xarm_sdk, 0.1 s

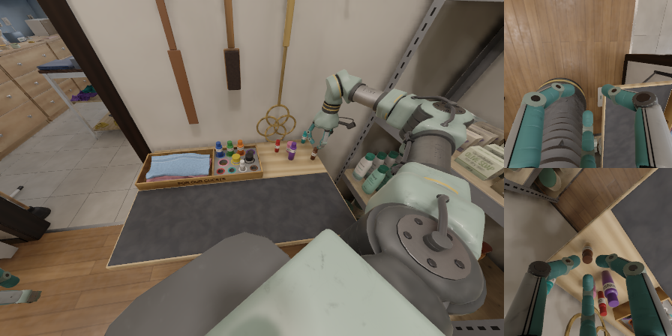R 398 -622 97, 0 0 -100, 14 99 0, 28, tips 0 -22 147, 19 11 147, -19 11 146. L 390 300 145, 18 1 -98, 98 1 18, 48, tips 0 32 147, 27 -16 147, -28 -16 147. Base. Head -36 46. Camera 90 -48 545, 56 -40 -72, -58 -81 0
right.set_servo_cartesian([397.7, -621.7, 97.3, 179.9, 0.1, 171.7])
right.set_gripper_position(170)
right.move_thumb(0.0, -22.2, 146.6)
right.move_index(19.2, 11.0, 146.6)
right.move_middle(-19.3, 11.1, 146.2)
left.set_servo_cartesian([389.6, 300.1, 145.2, 169.7, -0.3, 90.6])
left.set_gripper_position(286)
left.move_thumb(0.0, 31.7, 146.6)
left.move_index(27.4, -15.7, 146.9)
left.move_middle(-28.0, -16.4, 147.1)
base.move(0.0, 0.0, 0.0)
head.move(-35.6, 45.8)

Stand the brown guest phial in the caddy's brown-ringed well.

right.set_servo_cartesian([398.7, -621.8, 95.7, 179.9, 0.1, 171.8])
right.move_thumb(0.0, -21.6, 146.6)
right.move_index(19.2, 10.9, 146.6)
right.move_middle(-19.2, 11.0, 146.2)
left.set_servo_cartesian([389.6, 300.3, 145.2, 169.7, -0.2, 90.6])
left.set_gripper_position(287)
left.move_thumb(0.0, 31.9, 146.6)
left.move_index(27.4, -15.5, 147.0)
left.move_middle(-27.2, -15.8, 147.0)
base.move(-0.1, -0.1, 0.0)
